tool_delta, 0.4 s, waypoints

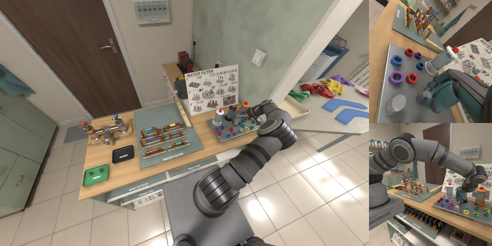R 347 646 523, -1 100 1, -90 -1 44, 13, tips 13 24 104, 18 49 105, 5 50 104. Base. Head -19 51. Camera 1546, 0 78 63, 100 0 0

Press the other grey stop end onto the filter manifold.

R501499512500501500487t504539479i497474486m499488495 B500500500
